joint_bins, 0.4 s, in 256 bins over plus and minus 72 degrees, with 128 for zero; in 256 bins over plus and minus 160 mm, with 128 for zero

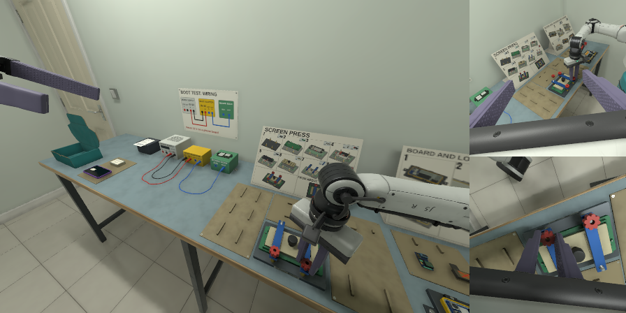R joints 82 59 -82 127 -93 93 -50, 359 -229 68, 0 0 -100, 89 46 0, 26. L joints 93 58 -46 78 -42 91 -37, 462 218 471, 12 -92 -38, -99 -14 3, 128. Torso joints 362. Base. Camera 160 -12 505, 87 -12 -48, -13 -99 0

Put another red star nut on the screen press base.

129 128 127 129 129 128 211 42 128 128 128 128 128 128 128 255 128 128 128 128
